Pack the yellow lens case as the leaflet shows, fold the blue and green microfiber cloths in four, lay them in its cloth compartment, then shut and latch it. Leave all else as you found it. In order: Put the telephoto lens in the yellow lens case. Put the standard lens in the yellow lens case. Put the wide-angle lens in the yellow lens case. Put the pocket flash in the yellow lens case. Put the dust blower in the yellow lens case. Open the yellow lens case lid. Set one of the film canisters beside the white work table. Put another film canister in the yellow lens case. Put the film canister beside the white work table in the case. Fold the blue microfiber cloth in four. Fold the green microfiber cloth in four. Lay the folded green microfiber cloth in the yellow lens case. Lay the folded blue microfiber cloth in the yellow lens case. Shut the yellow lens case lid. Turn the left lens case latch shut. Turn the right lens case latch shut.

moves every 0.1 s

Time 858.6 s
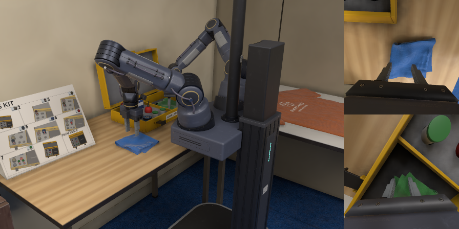C523 R507694731496600500400496495034e564581742 L458685634500600500574500433054e449578574

R505501500
hold
hold
hold
R502497500
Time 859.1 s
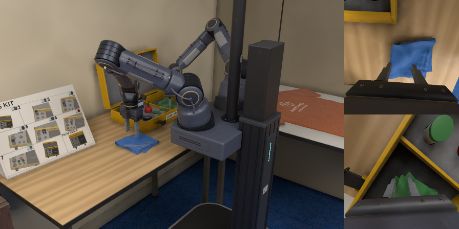C523 R508694731497600500400497495031e564580742 L458685634500600500574500433054e449578574

R502492500
R500486501500501500500
R498483504500503500493
R494483509500509499495
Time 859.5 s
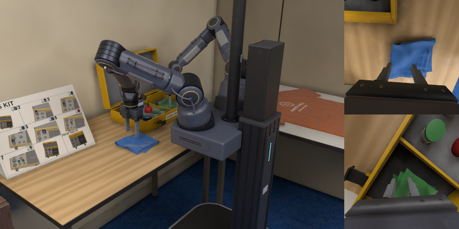C523 R508689732497600500400497497031e566577741 L458685634500600500574500433054e449578574

R491485515500514498490
R489489517500516498500e497504501
R489493518500516498494e495507502
R489498517500516499500
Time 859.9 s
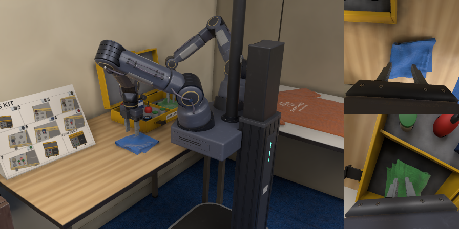C523 R503685739500600500402500518018e565578741 L458685634500600500574500433054e449578574

R489501517500517500496
R490505517500517500500
R490506516500516500500
R492505512500512500500
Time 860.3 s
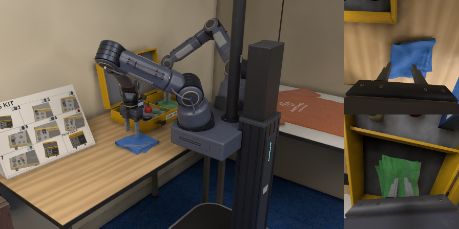C523 R498686746500600500409500541014e562581742 L458685634500600500574500433054e449578574

R495504508500509500500
R498502505
hold
hold
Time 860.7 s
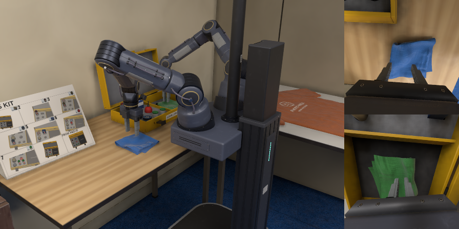C523 R497688748500600500413500549014e560583742 L458685634500600500574500433054e449578574

hold
R500505499
R500510499
R501512499
R501511500
